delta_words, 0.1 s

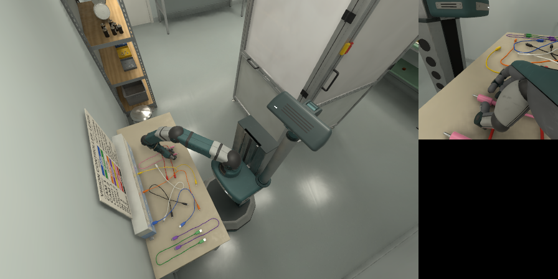R -246 1277 685, 59 76 28, 48 -5 -88, 12, tips 17 28 106, 18 66 107, 6 43 73. Base. Camera 1283, 1 84 54, 100 -1 0

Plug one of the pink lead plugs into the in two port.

R down 8 close 5t500504499i500495499m500500499 B500500500
